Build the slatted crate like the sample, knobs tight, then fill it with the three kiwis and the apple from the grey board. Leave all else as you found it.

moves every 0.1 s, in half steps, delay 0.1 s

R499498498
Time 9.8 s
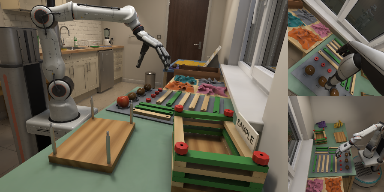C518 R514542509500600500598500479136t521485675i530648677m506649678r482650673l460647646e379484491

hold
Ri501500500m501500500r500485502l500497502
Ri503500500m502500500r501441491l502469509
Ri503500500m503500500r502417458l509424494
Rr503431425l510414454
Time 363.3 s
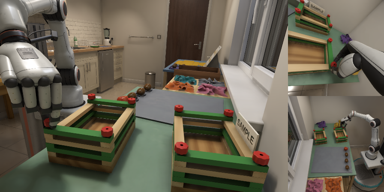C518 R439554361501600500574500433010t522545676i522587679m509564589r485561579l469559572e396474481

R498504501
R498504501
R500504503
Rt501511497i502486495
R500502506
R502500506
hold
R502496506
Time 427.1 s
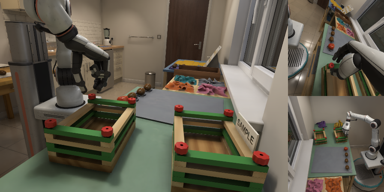C518 R451548417500600500567500574035t521538676i534595678m509594677r486557594l469555585e400473486

R500528506
R501532504
R500526503
hold
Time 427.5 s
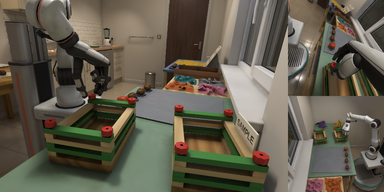C518 R452553418500600500567500574035t521538676i534595678m509594677r486557594l469555585e400473486

R498504501
R498498501498500501500
hold
R501498502
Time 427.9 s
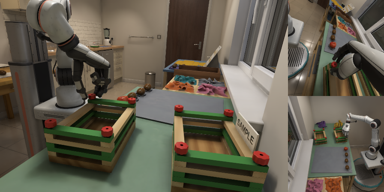C518 R451555418500600500567500574035t521538676i534595678m509594677r486557594l469555585e400473486

Rt500502500i500497500m500498500
Rt500504500i500495500m500496500
R498500501t500504500i500494500
Rt500504500i500494500m500496500
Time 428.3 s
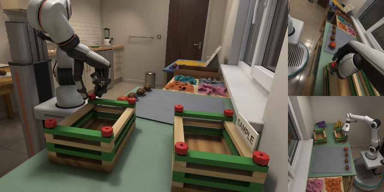C518 R452555418500600500567500574029t522541676i534591678m509592677r486557594l469555585e400473486

Rt500503500i500494500m500496500
Rt500503500i500494499m500496500
Rt500499500i500499499m500496500
Rm500496500
